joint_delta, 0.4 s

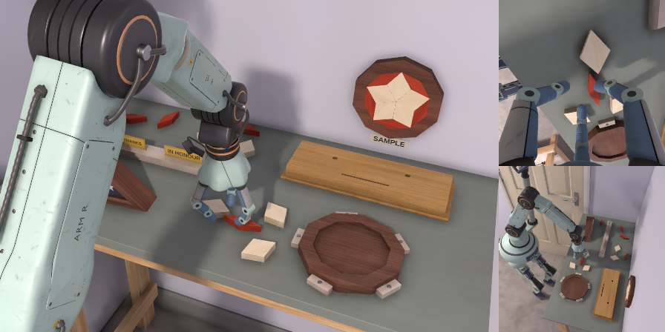R joints -15 18 108 -4 41 49, 446 126 931, 8 2 -100, 86 -51 6, 43, tips 0 -29 146, 26 15 147, -26 15 147. Torso joints 235. Base. Camera -136 -409 1621, 62 51 -59, 64 -77 1

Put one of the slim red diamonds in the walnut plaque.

R510534451507557613499t500500500i500500499m500500499
